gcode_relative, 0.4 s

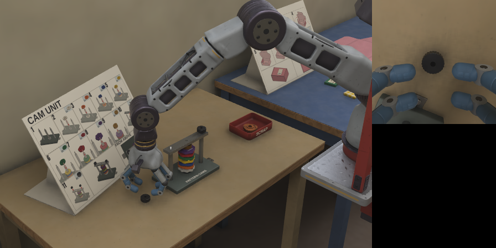R 684 540 807, 0 0 -100, 86 50 0, 37, tips 18 -26 131, 18 27 131, -18 27 130, -18 -27 131. Base. Camera -291 1374 1746, 61 -62 -49, -71 -70 1

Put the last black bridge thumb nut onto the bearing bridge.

G91 G1 X-0.1 Y-0.5 Z-21.5 A0.0 B0.0 C0.0 S37.1
